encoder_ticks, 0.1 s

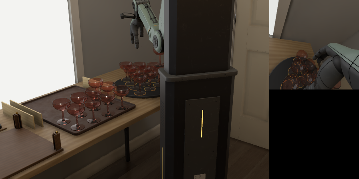R joints -7 14 104 -8 -81 11, 657 57 1065, 0 0 -100, 99 -10 0, 96, tips 20 -1 149, 31 114 150, 9 113 150, -13 48 79. Torso joints 839. Camera -1223 453 1509, 92 -19 -35, -21 -98 -3
1974,2208,3230,1960,1122,2174,96,20,-1,149,31,114,150,9,113,150,-13,48,79,839

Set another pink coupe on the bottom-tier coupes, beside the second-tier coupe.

1906,2185,3215,1923,1147,2241,96,20,-1,149,31,114,150,9,114,150,-13,48,79,839
